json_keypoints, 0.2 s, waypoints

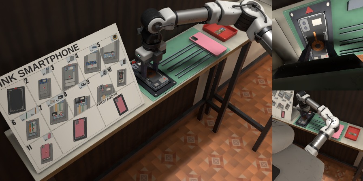R 708 276 33, 0 0 -100, 9 -100 0, 49. Base. Camera 95 782 783, 55 -40 -74, -58 -81 1
{"arm": {"points": [708.4, 275.9, 153.3, 705.3, 310.4, 33.3, 711.7, 241.5, 33.3]}, "base": [0.0, 0.0, 0.000]}

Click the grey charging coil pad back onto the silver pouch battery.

{"arm": {"points": [708.1, 276.0, 149.9, 705.6, 308.1, 29.9, 711.4, 244.1, 29.9]}, "base": [0.0, 0.2, 0.000]}
